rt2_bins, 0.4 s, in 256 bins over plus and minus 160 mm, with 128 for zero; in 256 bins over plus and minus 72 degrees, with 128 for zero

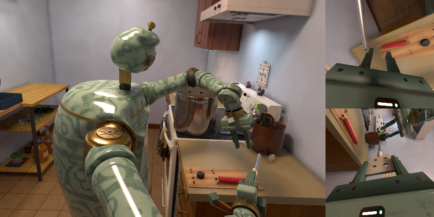R 463 -129 190, 47 88 -1, -15 8 99, 63. L 505 81 218, 36 -10 -93, -72 60 -35, 36. Base. Camera 170 -693 597, 1 95 -30, 100 0 6

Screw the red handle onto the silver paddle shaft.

0 119 80 128 81 57 146 131 128 149 81 138 140 85 156 128 128 128
